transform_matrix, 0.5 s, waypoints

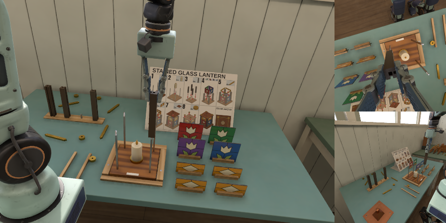R 291 -260 343, 1 0 -100, 0 100 0, 22. Base. Camera -325 -319 657, 86 2 -51, 7 -99 8
matrix: -1.000 0.004 0.006 0.291 0.004 1.000 0.001 -0.260 -0.006 0.001 -1.000 0.343; gripper: 0.022
base: 0.000 0.000 0.000

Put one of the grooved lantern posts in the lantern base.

matrix: -1.000 0.004 0.007 0.290 0.004 1.000 0.001 -0.260 -0.007 0.001 -1.000 0.237; gripper: 0.000
